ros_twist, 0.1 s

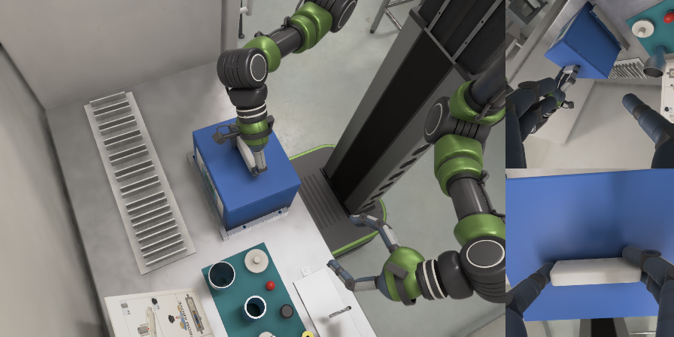R 453 33 1021, 3 -1 -100, 2 -100 1, 78, tips 0 -46 145, 12 44 146, -12 55 145. L 389 322 1124, 27 -78 -56, 77 52 -36, 74, tips 0 46 146, 12 -45 147, -12 -45 147. Base. Camera 692 403 1823, -26 -37 -89, -90 43 9

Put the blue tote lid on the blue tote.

right_twist: {linear: {x: 0.001, y: 0.000, z: 0.020}, angular: {x: 0.00, y: 0.00, z: 0.00}}
right_gripper: {position: 0.064}
right_thumb: {thumb_x: 0.000, thumb_y: -0.070, thumb_z: 0.000}
right_index: {index_x: 0.000, index_y: 0.040, index_z: 0.010}
right_middle: {middle_x: 0.000, middle_y: 0.100, middle_z: 0.000}
left_twist: {linear: {x: 0.000, y: 0.000, z: 0.000}, angular: {x: 0.00, y: 0.00, z: 0.00}}
left_gripper: {position: 0.075}
left_thumb: {thumb_x: 0.000, thumb_y: 0.000, thumb_z: 0.000}
left_index: {index_x: 0.000, index_y: 0.000, index_z: 0.000}
left_middle: {middle_x: 0.000, middle_y: 0.000, middle_z: 0.000}
cmd_vel: {linear: {x: 0.000, y: 0.000}, angular: {z: 0.00}}
